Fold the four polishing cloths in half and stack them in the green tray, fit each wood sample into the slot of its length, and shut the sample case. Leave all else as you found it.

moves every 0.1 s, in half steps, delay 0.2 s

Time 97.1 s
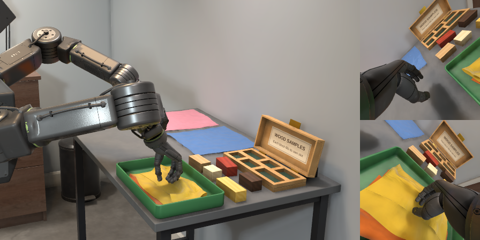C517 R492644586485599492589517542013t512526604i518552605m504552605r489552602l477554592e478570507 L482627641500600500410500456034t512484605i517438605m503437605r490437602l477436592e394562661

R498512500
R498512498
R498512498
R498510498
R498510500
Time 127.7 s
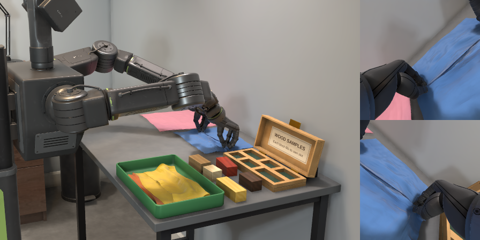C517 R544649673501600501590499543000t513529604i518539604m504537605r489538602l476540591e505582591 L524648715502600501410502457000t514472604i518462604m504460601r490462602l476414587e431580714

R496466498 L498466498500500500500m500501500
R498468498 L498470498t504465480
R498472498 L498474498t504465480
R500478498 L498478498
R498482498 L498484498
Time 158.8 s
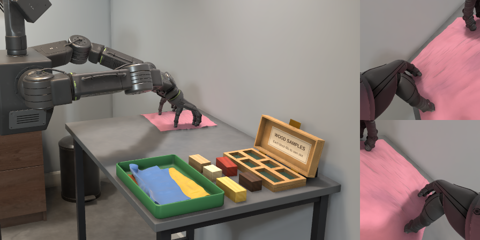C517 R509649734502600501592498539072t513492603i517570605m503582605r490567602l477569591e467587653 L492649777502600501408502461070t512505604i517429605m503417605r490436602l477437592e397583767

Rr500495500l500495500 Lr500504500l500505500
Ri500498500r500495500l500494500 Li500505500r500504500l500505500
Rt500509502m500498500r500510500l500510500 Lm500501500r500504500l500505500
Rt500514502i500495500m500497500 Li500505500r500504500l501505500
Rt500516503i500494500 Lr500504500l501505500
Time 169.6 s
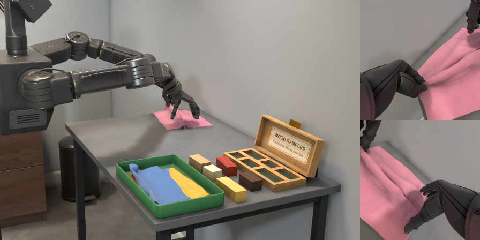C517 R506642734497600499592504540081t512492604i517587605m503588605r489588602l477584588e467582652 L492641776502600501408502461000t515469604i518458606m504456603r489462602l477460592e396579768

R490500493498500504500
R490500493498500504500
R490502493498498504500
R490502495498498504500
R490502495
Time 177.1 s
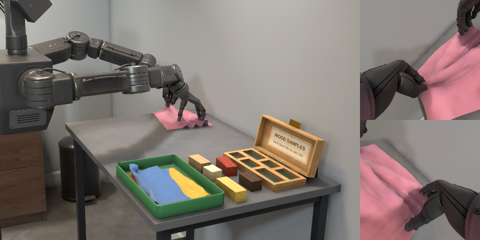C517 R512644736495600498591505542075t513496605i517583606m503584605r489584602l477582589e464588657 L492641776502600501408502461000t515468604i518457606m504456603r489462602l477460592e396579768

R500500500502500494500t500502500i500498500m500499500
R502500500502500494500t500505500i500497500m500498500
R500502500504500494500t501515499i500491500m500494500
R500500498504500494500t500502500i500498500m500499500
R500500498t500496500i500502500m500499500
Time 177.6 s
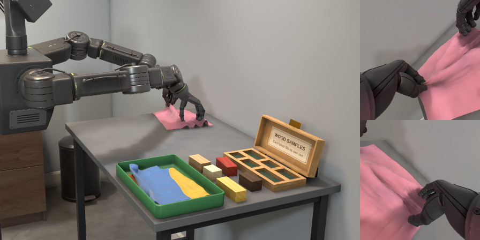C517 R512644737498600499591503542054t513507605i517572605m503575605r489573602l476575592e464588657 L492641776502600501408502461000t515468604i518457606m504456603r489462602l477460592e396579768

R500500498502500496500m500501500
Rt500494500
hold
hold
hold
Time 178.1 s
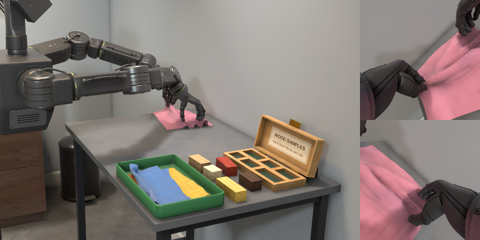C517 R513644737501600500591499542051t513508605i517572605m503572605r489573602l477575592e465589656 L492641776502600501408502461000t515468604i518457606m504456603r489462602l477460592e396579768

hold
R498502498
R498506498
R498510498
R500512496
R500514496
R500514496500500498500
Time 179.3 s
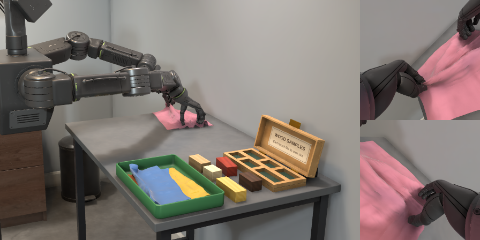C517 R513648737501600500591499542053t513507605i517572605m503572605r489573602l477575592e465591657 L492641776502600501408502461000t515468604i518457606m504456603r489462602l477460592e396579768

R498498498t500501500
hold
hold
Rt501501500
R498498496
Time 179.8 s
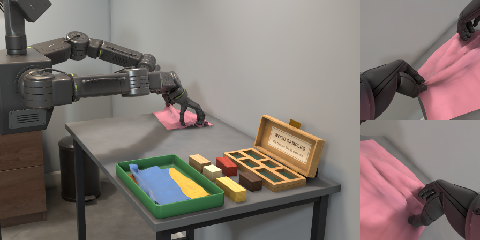C517 R513649737501600500591499542053t512506604i517572605m503572605r489573602l477575592e464591657 L492641776502600501408502461000t515468604i518457606m504456603r489462602l477460592e396579768

Rt501502500
hold
R498500496
R498502496
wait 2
Rt500501501
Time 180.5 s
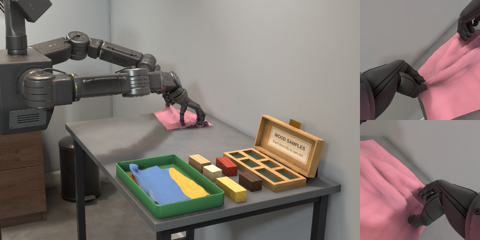C517 R513649737502600500591498542053t513507604i517572605m503572605r489573602l477575592e465591657 L492641776502600501408502461000t515468604i518457606m504456603r489462602l477460592e396579768

R498504498
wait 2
Rt500499500r500499500
R500504498t500502500i500495500m500495500r500495500l500496500
hold
Rm500495500r500495500
Ri500495500m500495500r500495500l500497500
Ri500495500m500495500r500495500l500496500
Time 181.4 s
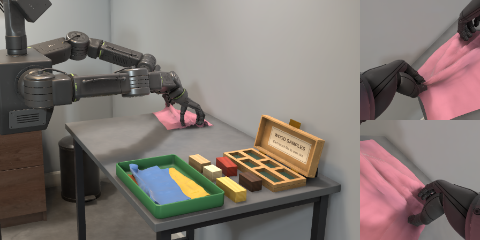C517 R513649737501600500591499542050t513507605i517570605m503570605r489570602l477572592e464591657 L492641776502600501408502461000t515468604i518457606m504456603r489462602l477460592e396579768

Rt500503500i500495500m500495500r500495500l500496500
Ri500495500m500495500r500495500l500496500
Rt500504500i500495500m500495500r500495500l500496500
Ri500495500m500495500r500495500l500496500
Ri500495500m500495500r500496500l500496500
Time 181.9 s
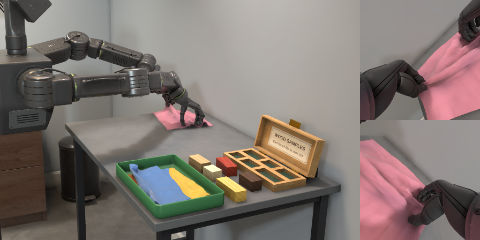C517 R513649737501600500591499542043t513507605i517562605m503562605r489562602l477566592e464591657 L492641776502600501408502461000t515468604i518457606m504456603r489462602l477460592e396579768

Rt500505500i500494500m500495500r500496500l500496500
Rt500500499i500494500m500495500r500496500l500495500
Ri500494500m500495500r500496500l500495500
Rt500499500i500492499m500495500r500496500l500495500
Ri500492499m500495500r500496500l500494500
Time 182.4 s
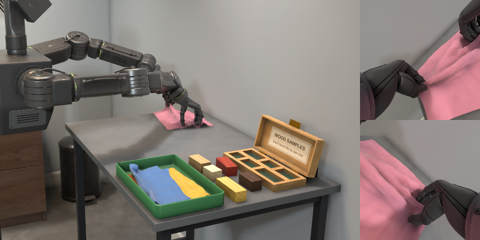C517 R513649737501600500591499542036t513507605i517557606m503555605r489556602l476560592e464591657 L492641776502600501408502461000t515468604i518457606m504456603r489462602l477460592e396579768

Ri500497499m500495500r500496500l501494500
Rm500494500r500496500l501494500
Rm500494500r500496500l500494500
Rm500494500r500495500l500494500
Rt500507500i500497500m500498499r500495500
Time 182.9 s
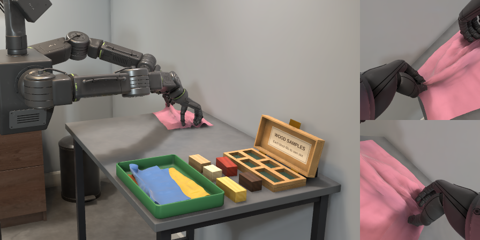C517 R514649737502600501591498542032t513507605i517555606m503548606r489550602l477552592e464591657 L492641776502600501408502461000t515468604i518457606m504456603r489462602l477460592e396579768

Rt500513499i500495499m500496498r500495500l500497500
Rt501517498i500493498m501495497r500496500l500497500
R496504496t501515498i500493498m501494498r500496500l500496500
Rt501514498i500494499m500495499r500497500
Rm500496500r500496500l500497499
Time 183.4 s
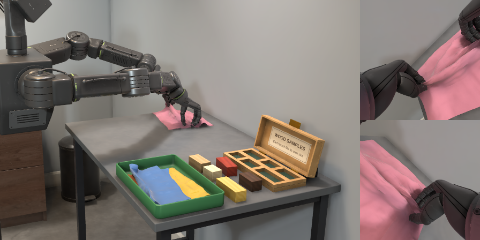C517 R513649737502600500591498542021t512513604i517548605m503544605r489543602l476545592e464591657 L492641776502600501408502461000t515468604i518457606m504456603r489462602l477460592e396579768

Rt501508499i500497500m500496500
Rt501508499i500496500m500496500
Rt500508499i500495499m500496499l500499500
Ri500495499
Rt500508499i500495499
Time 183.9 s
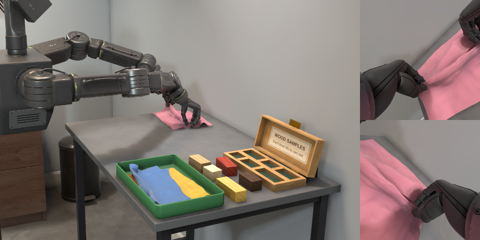C517 R513649737502600500591498542005t513523603i517542604m504539605r489538602l476540591e464591657 L492641776502600501408502461000t515468604i518457606m504456603r489462602l477460592e396579768

Rt501509498
Ri499495498
Rt500510498i499494498
hold
hold
hold
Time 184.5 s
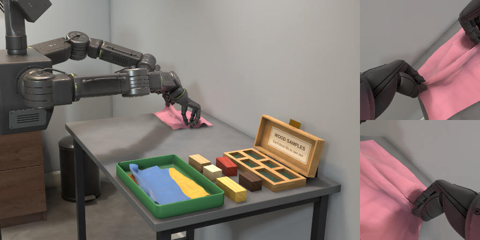C517 R513649737502600500591498542002t513524604i518540605m503538605r489538602l476540591e464591657 L492641776502600501408502461000t515468604i518457606m504456603r489462602l477460592e396579768

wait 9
Rt501512496i499493497m501496498
Rt501519493i498489495m501494497
Rt501520493
Ri498489495
Rt501520493
hold
Ri499489495
hold
hold
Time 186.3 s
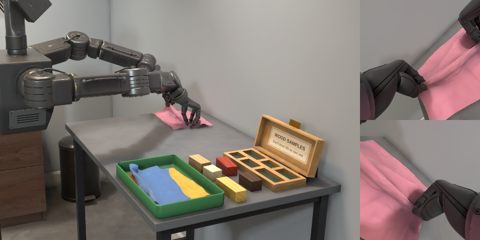C517 R513649738502600500591498542000t512526604i515539604m503539605r489538602l476540591e464591657 L492641776502600501408502461000t515468604i518457606m504456603r489462602l477460592e396579768

hold
R498500496
R498498496
R498494496
R498488496
R498480496
R498474498
R498470498502502500500t502521493
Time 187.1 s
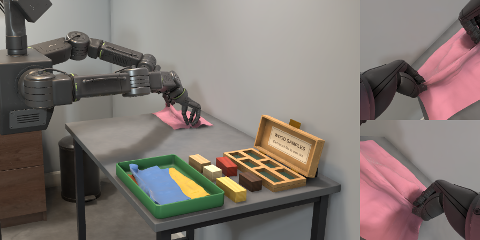C517 R513648737502600500591498542000t513526604i519538604m503539606r489538602l476540591e465591657 L492641776502600501408502461000t515468604i518457606m504456603r489462602l477460592e396579768

R498470498
R498472496
R498474496
R498480496
R498484498
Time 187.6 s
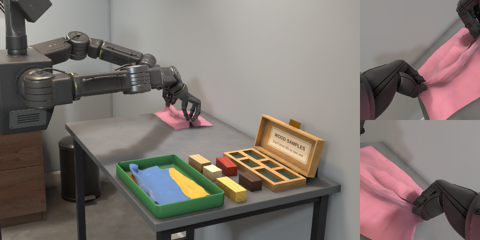C517 R513644737502600501591498541000t513526604i519538604m503539606r489538602l476540591e465588656 L492641776502600501408502461000t515468604i518457606m504456603r489462602l477460592e396579768

hold
hold
hold
hold
R498492496 L498492498
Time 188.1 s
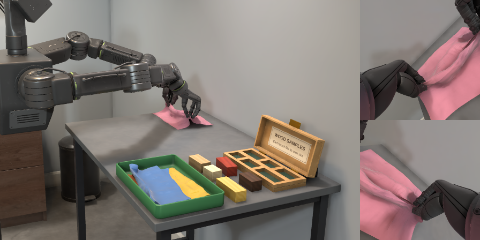C517 R513641737502600501591498541000t513526604i519538604m503539606r489538602l476540591e465587656 L492641776502600501408502461000t515468604i518457606m504456603r489462602l477460592e396579768

R496486496 L498486498
R496476496 L498476498
R496468496 L498468498500498500500
R496458494500498500500 L498456498
R494450494 L498448498
R494442494 L498442496500498498500
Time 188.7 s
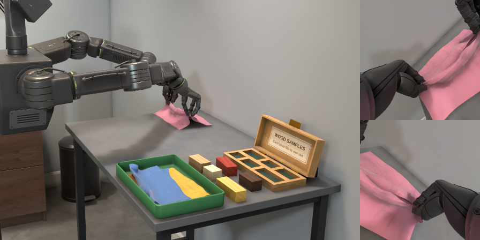C517 R513638737502600501591498541000t513526604i519538604m503539606r489538602l476540591e465585655 L492638776502600501408502461000t515468604i518457606m504456603r489462602l477460592e396577768

R494440496 L498442496
R494440496500498498500 L498440496502498498500
R494440496 L498440498502498500500
R494442494 L498440498e503472490
R496440494 L498440498500496500500
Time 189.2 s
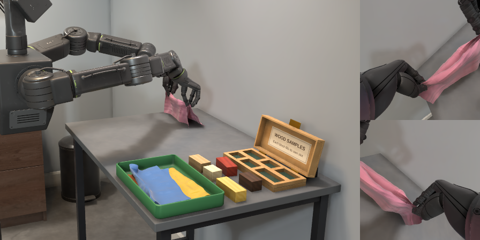C517 R513628737502600501591498542000t513526604i519538604m503539606r489538602l476540591e466580654 L492628776502600501408502460000t515468604i518457606m504456603r489462602l477460592e394573768

R496440494 L498440498
R496440494 L498440498
R494442496 L498440498500498498500
R494442496500498498500 L498440498
R494446496 L498446498
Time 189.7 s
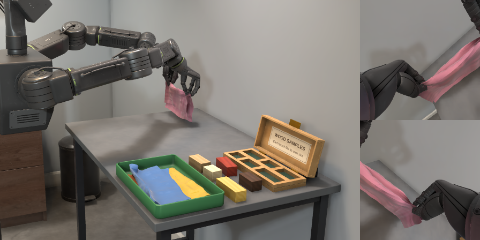C517 R512617736502600501591497542000t513526604i519538604m503539606r489538602l476540591e465574653 L492617776502600501409503458000t515468604i518457606m504456603r489462602l477460592e394568767

R496452496 L498452498500498500500
R496462496 L498462496
R496472496 L498472498502498500500
L498482498
R498488496
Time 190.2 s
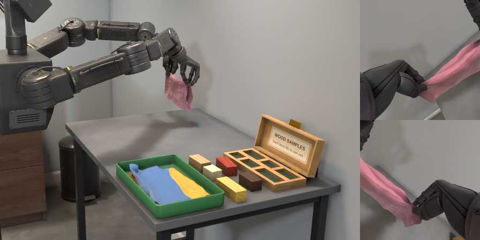C517 R512607736503600501590497543000t513526604i519538604m503539606r489538602l476540591e464570653 L492607776503600501410503457000t515468604i518457606m504456603r489462602l477460592e393565766

hold
hold
hold
hold
hold
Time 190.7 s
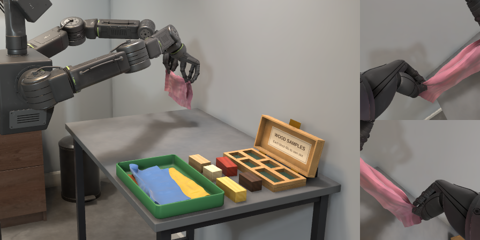C517 R511605736503600501590497543000t513526604i519538604m503539606r489538602l476540591e464569653 L492605777503600502410504457000t515468604i518457606m504456603r489462602l477460592e393564765

hold
hold
hold
hold
hold
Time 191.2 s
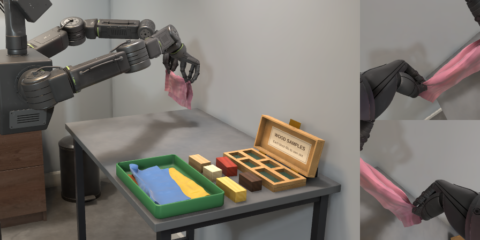C517 R511605736503600501590497543000t513526604i519538604m503539606r489538602l476540591e464569653 L492605777503600502410504457000t515468604i518457606m504456603r489462602l477460592e393564765

hold
hold
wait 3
B499498500
B496492500
B492484500
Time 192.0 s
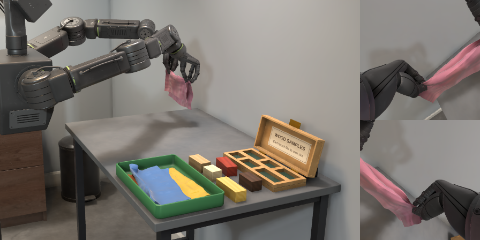C517 R511605736503600501590497543000t513526604i519538604m503539606r489538602l476540591e464569653 L492605777503600502410504457000t515468604i518457606m504456603r489462602l477460592e393564765

R498498492502500500500 L498496492500500500500 B487475500
B483467500
B479459500
B475452499
B472447499
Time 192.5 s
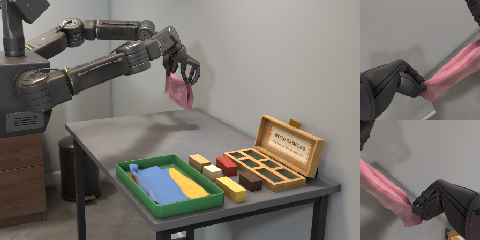C517 R512605728503600501590497543000t513526604i519538604m503539606r489538602l476540591e464569642 L492605768503600502410503457000t515468604i518457606m504456603r489462602l477460592e394564755

B470442500
B469439500
B468436500
B467436499
B467436499
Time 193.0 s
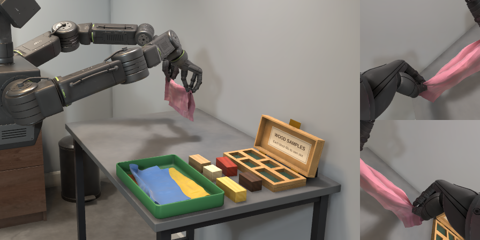C517 R512605697503600501590497543000t513526604i519538604m503539606r489538602l476540591e465569610 L493605738503600501410503457000t515468604i518457606m504456603r489462602l477460592e395564723

B467438499
B469440500
B471444500
B474449500
B477455500
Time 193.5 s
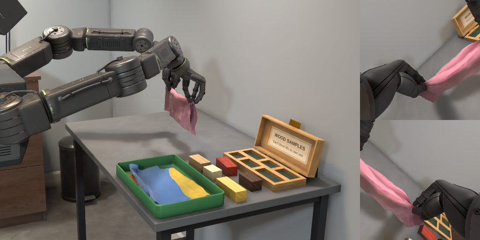C517 R514605656503600502590497543000t513526604i519538604m503539606r489538602l476540591e466569574 L494605697503600502410503457000t515468604i518457606m504456603r489462602l477460592e396564686

B480462500
B484470500
B489478499
R496498502 B494487500
hold
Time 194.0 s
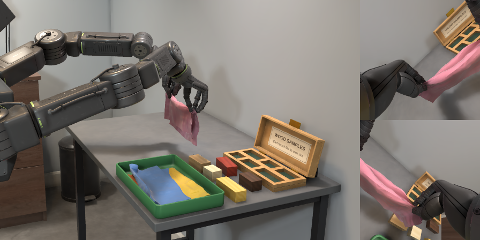C517 R514605631503600502590497543000t513526604i519538604m503539606r489538602l476540591e466569549 L495605672503600502410503457000t515468604i518457606m504456603r489462602l477460592e396564661

hold
hold
hold
hold
L498496494
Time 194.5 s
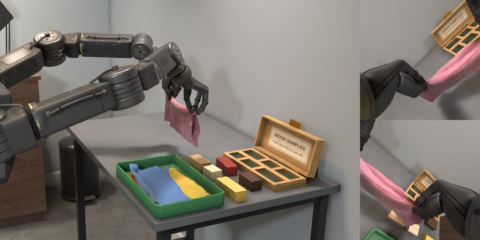C517 R514605628503600501590497543000t513526604i519538604m503539606r489538602l476540591e467569545 L495606669503600501410503457000t515468604i518457606m504456603r489462602l477460592e397564658

hold
hold
hold
hold
hold
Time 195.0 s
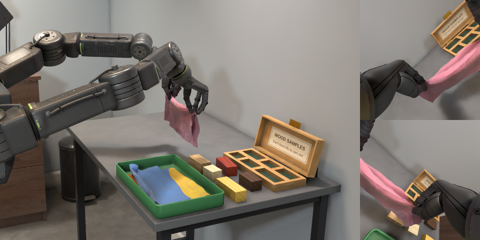C517 R514605628503600501590497543000t513526604i519538604m503539606r489538602l476540591e467569545 L495605669503600501410503457000t515468604i518457606m504456603r489462602l477460592e397564658

hold
R495498490 L495498490
R493500480 L491500482
R488500465500500502500 L486500467500500502500
R482500451 L482500453
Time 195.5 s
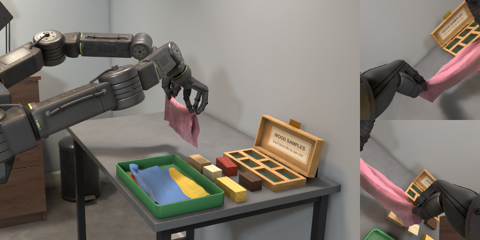C517 R514605628503600501590497543000t513526604i519538604m503539606r489538602l476540591e467569545 L495605668503600501410503457000t515468604i518457606m504456603r489462602l477460592e396564658

R477500437498500504500 L477500437498500504500
R472502426e522472423 L472502426
R470502418498500504500e516464417 L470502418498500504500
R468502414498500504500e510456416 L468502416498500504500
R468502412498500506500e506462416 L468502414
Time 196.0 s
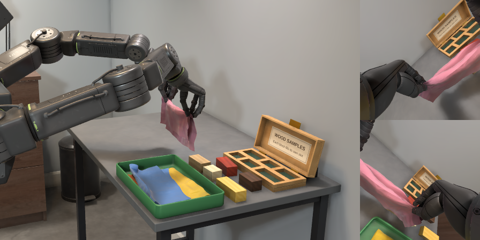C517 R512606621502600501590497543000t513526604i519538604m503539606r489538602l476540591e471566534 L492606661502600501410502457000t515468604i518457606m504456603r489462602l477460592e394562659

R468504412498500506500 L468502414498500504500
R468504414498500506500 L466504414498500504500e501478488
R468504416e500480422 L466502414498500504500e503476486
R468502416498500506500e494474424 L466502416498500504500
R468502414e492476423 L466502416498500506500
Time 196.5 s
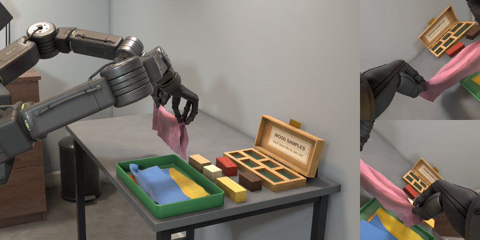C517 R505606603500600500590500543000t513526604i519538604m503539606r489538602l476540591e473559517 L486606644500600500410500457000t515468604i518457606m504456603r489462602l477460592e392557658

R466502414498500506500 L468504416
R466502414 L468504416498500504500
R468504416496500506500 L468504414498500504500
R468502416 L466502416498500504500i496524487
R468502416496500504500 L466502416498500504500
